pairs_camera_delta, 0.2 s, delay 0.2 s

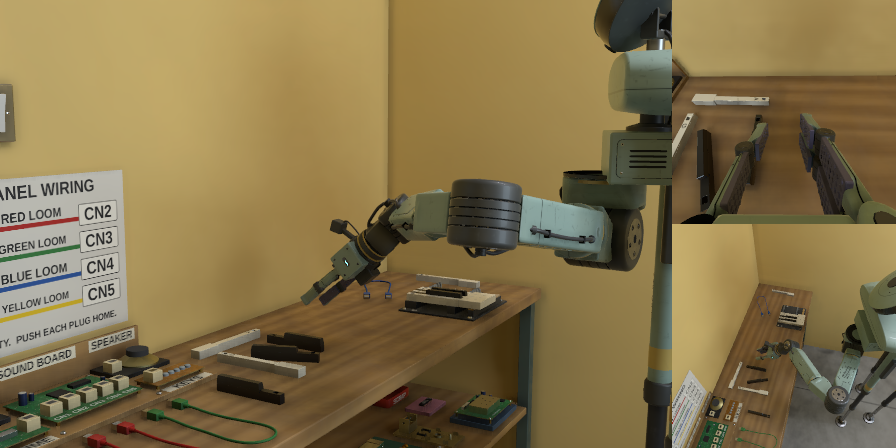R -37 135 1557, -64 59 49, 54 -11 84, 40. Base. Camera 440, 0 -99 -14

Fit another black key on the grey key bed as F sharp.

position x=-32 y=+24 z=-40 rotation rx=+2.2 ry=-0.3 rz=+3.1 | base forward=+0 left=+0 turn_left=+0.0
